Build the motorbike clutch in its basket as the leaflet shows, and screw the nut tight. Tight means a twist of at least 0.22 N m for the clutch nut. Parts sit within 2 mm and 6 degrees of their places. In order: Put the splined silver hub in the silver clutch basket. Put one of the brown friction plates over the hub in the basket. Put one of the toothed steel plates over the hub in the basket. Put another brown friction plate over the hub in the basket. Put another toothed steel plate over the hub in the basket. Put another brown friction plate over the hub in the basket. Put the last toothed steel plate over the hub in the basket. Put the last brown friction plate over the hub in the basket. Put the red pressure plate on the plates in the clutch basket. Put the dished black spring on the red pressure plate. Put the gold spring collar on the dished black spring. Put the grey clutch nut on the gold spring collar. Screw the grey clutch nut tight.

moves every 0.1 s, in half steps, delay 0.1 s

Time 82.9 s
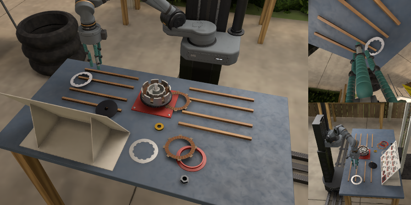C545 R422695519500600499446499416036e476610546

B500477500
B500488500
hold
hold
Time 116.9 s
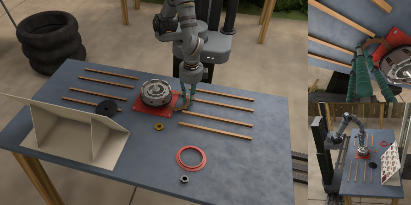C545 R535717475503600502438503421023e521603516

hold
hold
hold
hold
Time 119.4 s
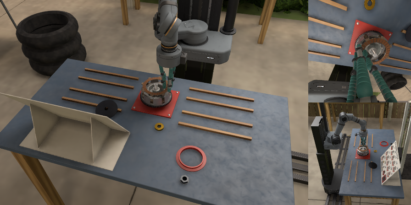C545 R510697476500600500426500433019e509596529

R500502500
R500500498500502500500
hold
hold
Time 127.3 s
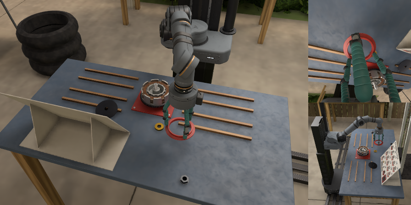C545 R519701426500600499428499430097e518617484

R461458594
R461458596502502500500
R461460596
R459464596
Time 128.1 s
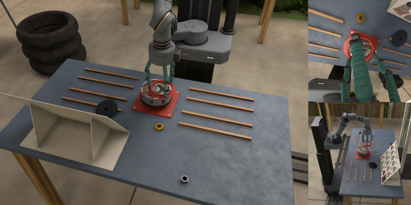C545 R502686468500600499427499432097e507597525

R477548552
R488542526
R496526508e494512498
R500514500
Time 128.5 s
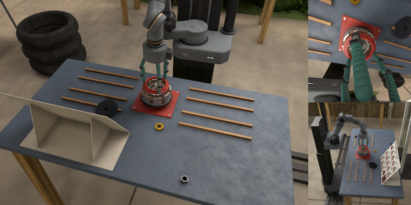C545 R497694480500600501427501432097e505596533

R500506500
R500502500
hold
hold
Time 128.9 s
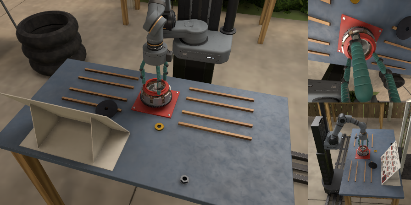C545 R497696480500600501427501432097e504597532

hold
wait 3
R500510500
R500518502
R500520500
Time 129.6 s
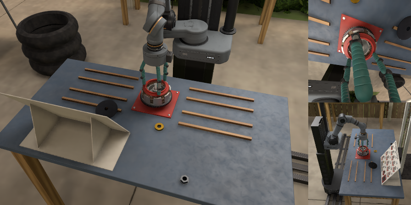C545 R497698480500600501427501432097e504598532

R500514500
R500508500
R500504502
hold
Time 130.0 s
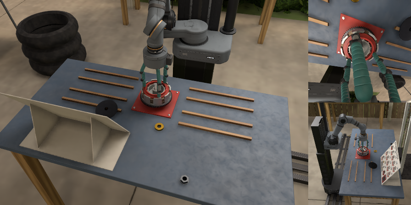C545 R497701480500600501427501432097e504598531

hold
hold
R500500498500500498514
R500500498500500498509
R500500500500500500500
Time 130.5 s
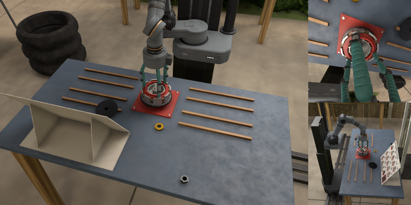C545 R497701480501600501427501432099e504598531

hold
hold
hold
R490478498500508500500
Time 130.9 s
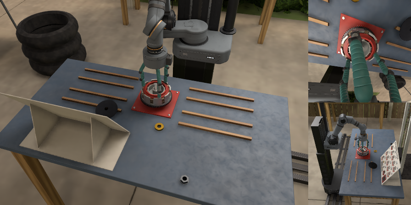C545 R497701480501600501427501432106e504598531

R478458494502516502500
R464458490504524502500
R452468485506532502510
R448480485506536502500
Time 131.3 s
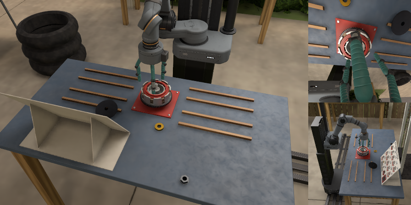C545 R491693479500600502418501443106e503598531

R446488485506536502500
R448496485506536504500
R448504485504536504500
R448512483504536504500
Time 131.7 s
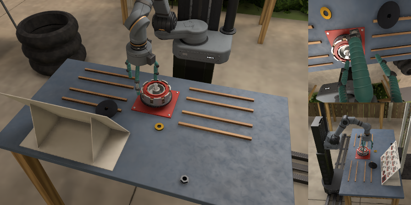C545 R480691475500600507405502468116e498600525

R446516485504534504500
R448522485504534504500
R448526485504534504500
R448528485504536504500
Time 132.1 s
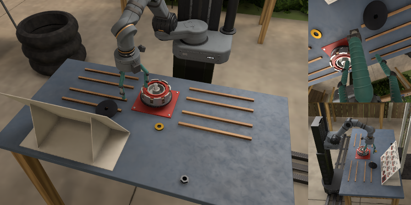C545 R468695472500599511400501495116e492605517

R448528485504536504500
R448528485504534504500
R448528485504534504500
R450528483504534504500
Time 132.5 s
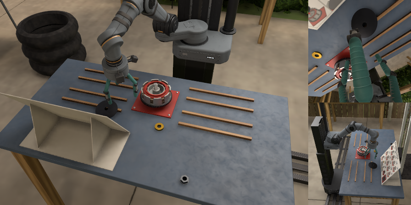C545 R457701469502599515403498522116e485612509

R448528483504534504500
R448528483504534504500
R450528485504534504500
R456526487502530504500
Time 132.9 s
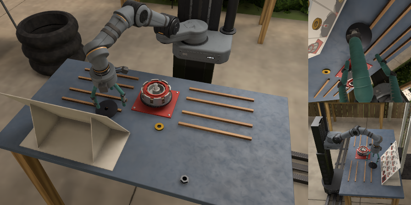C545 R446707466504598518412495547116e477622500

R464524490502524504500
R478520494502514502500
R488516496500506502500
R496510498
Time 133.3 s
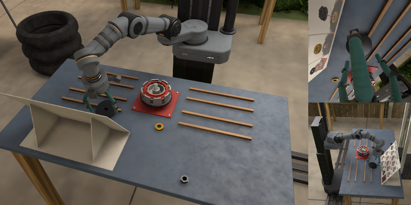C545 R439712464506598519421493560116e472631495

R498504500
R500502500
hold
hold
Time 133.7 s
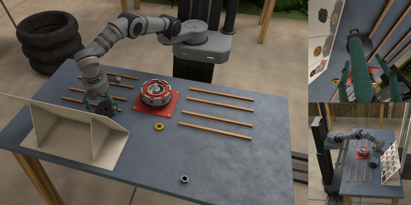C545 R439714464505598519421493561116e472632495

hold
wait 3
R500514504502500498500
R502528506502500496500
R502528506e494514506
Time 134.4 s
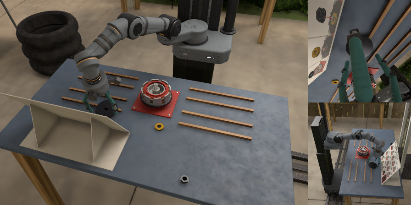C545 R439715464506598519421493561116e471632495

R502518504e496510506
R500510502
hold
R500502500
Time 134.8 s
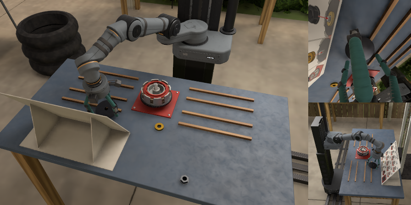C545 R439719465507598519421494561116e470635495

R500500502500500500475
hold
hold
hold
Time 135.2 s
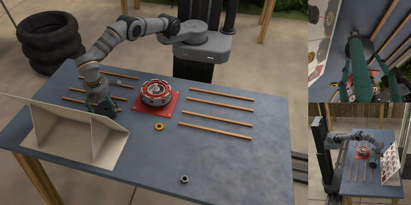C545 R439719465507598519421494561108e470635496

hold
R500500500
hold
hold
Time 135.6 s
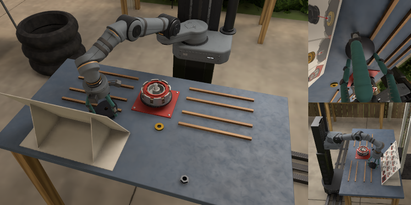C545 R439719465507598519421494561102e470635496

R510476502
R524450506498500502500
R548434513494500502500
R568432521494500500500
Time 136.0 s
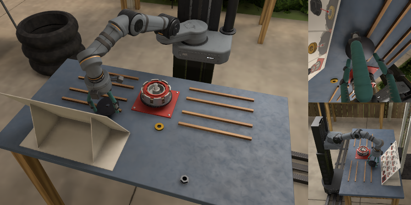C545 R443712466506598518421493561102e472630498

R580436523494500500500
R586442521494500500500
R588446523494500500500
R590448523494500500500
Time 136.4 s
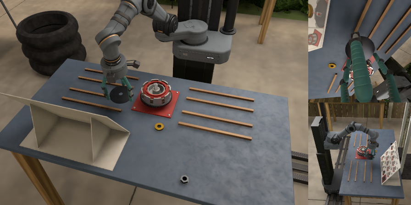C545 R460699470504599512421496561102e484613510

R590454525494500500500e551456561
R592462525494500500500e549462561
R598474525492500500500e547466559
R598484523492500502500
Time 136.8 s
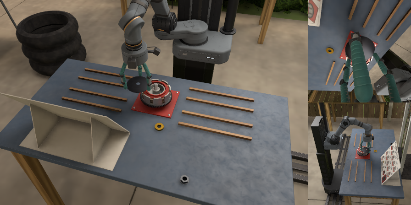C545 R480690476502600506421498561102e496601524

R584498521494500500500
R564510517496500498500
R534518508498500498500
R510518502
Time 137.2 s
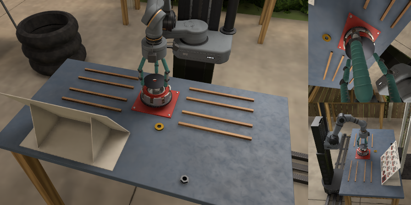C545 R497690480500600501421499561102e504596534

R502512500
R500506498
hold
hold
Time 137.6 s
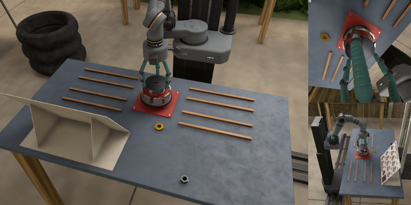C545 R497693480501600501421500561102e504597533

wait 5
R498502502498500500500
R498504504
R498508504
R500512500
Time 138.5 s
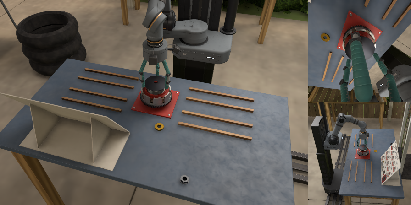C545 R497693480501600500421500561102e504597534

R500520500
R500524500
R500522500
R500518500
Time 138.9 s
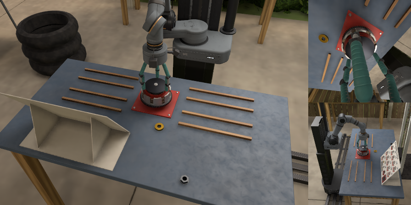C545 R497698480501600500421500561102e504597532

R500512500
hold
R500500500
hold
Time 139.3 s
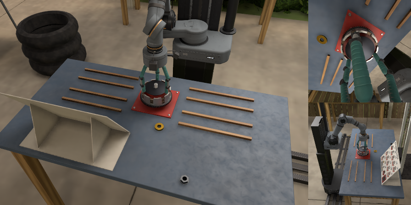C545 R497700480501600500421500561102e504598531

hold
R500500500500500500514
R500500500500500500510
hold
hold
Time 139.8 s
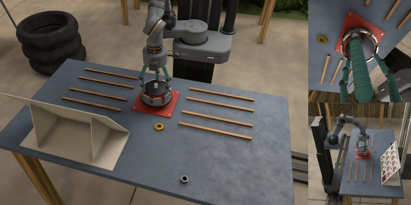C545 R497700480501600500421500561109e504598531

hold
hold
R500472498
R502444492
R504438466
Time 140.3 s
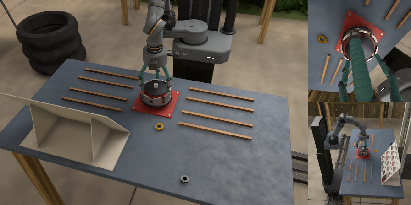C545 R497698480501600500421500561112e504598532

R505452436500500500460
R507482410500500500460
R507510398500500500460
R507528398500500502460
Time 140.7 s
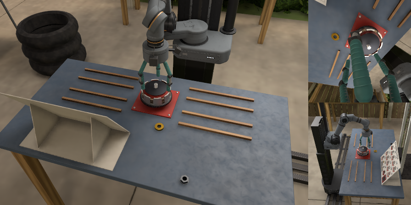C545 R498688468501600499421501561105e505598524

R507538402500500502460
R507554412498500502464
R505570426e503552428
R505574450e501548450
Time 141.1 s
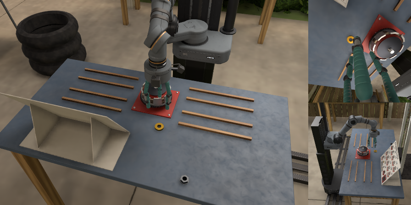C545 R499696447501600501421500561070e506608503

R502568474e498538470
R500550488
R500530494498500500500
R500516498
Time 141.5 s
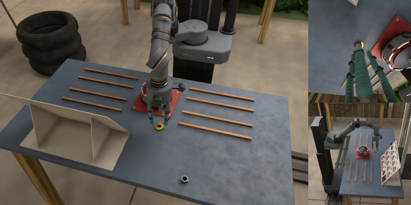C545 R500710439500600500421500561052e506616494

hold
hold
hold
R500502500
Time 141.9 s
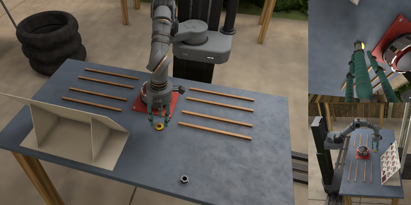C545 R500712439500600500421500561052e505617494

hold
hold
hold
hold
R498518502
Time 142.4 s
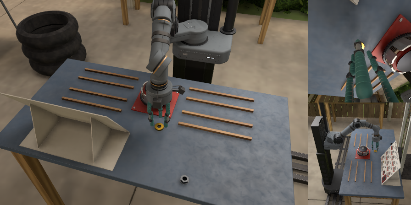C545 R500712439500600500421500561052e505617494

R498534502
R498534500
R500522498
R502512500
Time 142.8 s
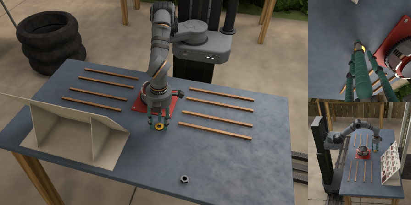C545 R499719439500600500421500561052e505620493

R502506500
R500502500
hold
R498500500500500500476
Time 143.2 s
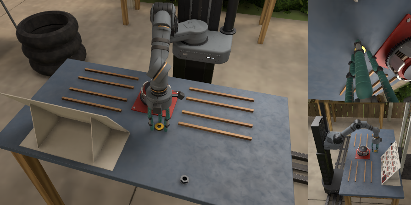C545 R500720439500600500421500561052e505620492

hold
R500500500
hold
hold
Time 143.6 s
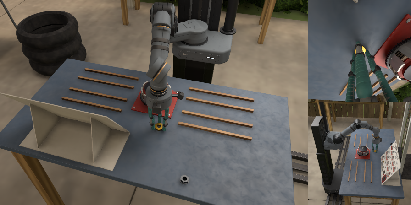C545 R500720439500600500421500561038e505620492

hold
hold
hold
R500470508
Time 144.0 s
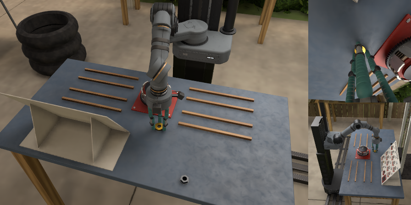C545 R500720439500600500421500561038e505620492

R498440520
R498418540
R495412556
R495418572
